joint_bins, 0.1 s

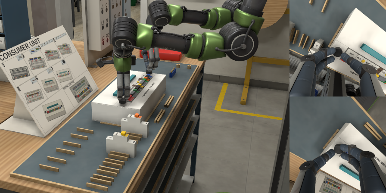R joints -36 13 87 -40 -95 -98, 503 -1 1002, 0 1 -100, -63 78 1, 12, tips 0 -15 145, 12 14 147, -12 14 147. L joints 18 10 91 40 -96 99, 529 296 1003, 0 1 -100, 36 -93 -1, 13, tips 0 16 145, 12 -14 147, -12 -14 147. Torso joints 821. Base. Camera 213 1383 1509, 20 -89 -41, -97 -22 1

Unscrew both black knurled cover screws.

128 128 125 128 127 134 24 128 128 128 128 128 128 128 128 128 128 128 126 127 127 122 25 128 128 128 128 128 128 128 128 128 128 128 128 128
